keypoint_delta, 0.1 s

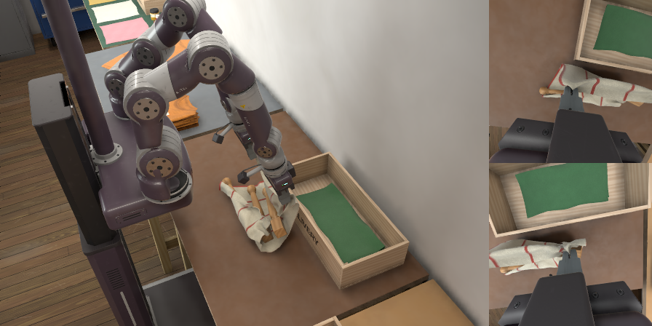R 54 930 895, 19 98 8, 38 0 -93, 2. L -32 933 1095, 18 98 8, 37 0 -93, 2. Base. Camera 1923, -4 66 75, 100 6 0

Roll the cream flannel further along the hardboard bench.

R503481494511498497508498506 L505481493506497508509497500 B500500500
